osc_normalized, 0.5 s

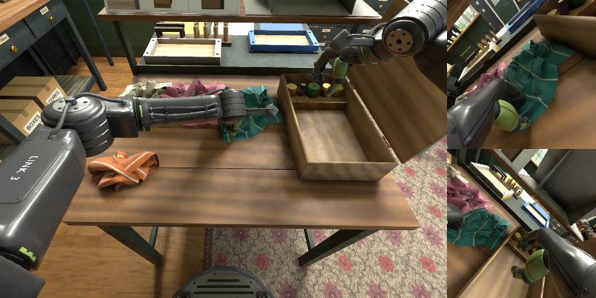R 558 -251 205, 9 1 -100, 98 16 9, 40, tips 15 19 124, 24 75 125, 6 74 125, -9 40 66, -21 39 60. L 571 -24 15, 2 0 -100, -100 2 -2, 28, tips 14 -23 125, 21 -66 126, 4 -65 126, -12 -67 122, -28 -69 109. Base. Head 0 52. Camera 98 12 522, 61 -1 -79, 0 -100 1

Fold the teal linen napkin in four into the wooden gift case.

[0.002, -0.002, -0.002, 0.000, 0.000, 0.000, 0.17, 0.000, 0.000, 0.000, 0.000, 0.000, 0.000, 0.000, 0.000, 0.000, 0.000, 0.000, 0.000, 0.000, 0.000, 0.000, 0.000, 0.000, 0.000, 0.000, 0.000, 0.000, 1.00, 0.016, -0.137, -0.051, -0.007, 0.093, -0.029, 0.000, 0.059, -0.019, 0.000, 0.059, -0.003, 0.001, 0.061, 0.000, 0.000, 0.000, 0.000, 0.000, 0.000]
